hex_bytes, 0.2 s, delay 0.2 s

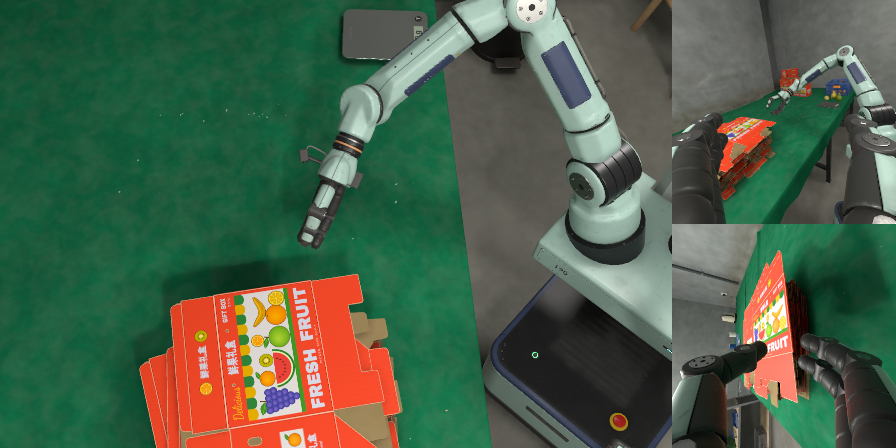R -42 1423 789, -39 48 -79, 6 87 49, 42, tips 0 -33 176, 15 31 178, -15 31 178. L 485 1207 363, -65 8 76, 76 8 65, 152, tips 0 92 177, 15 -91 178, -15 -91 178. Camera 1628, 1 87 50, 100 -1 0

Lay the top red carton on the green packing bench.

81286F8B27BA7D9880B9D800800800800800800800800800800800801800800800000800800800800800800800800800
